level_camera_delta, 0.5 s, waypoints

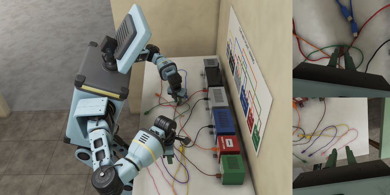R 11 1021 764, 5 100 -2, -6 -1 -100, 28. L 97 1226 1375, 10 98 17, 87 -1 -49, 21. Base. Camera 2042, -6 65 76, 100 9 0

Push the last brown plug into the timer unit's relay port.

R500500500 L500517500500499500500 B500500500
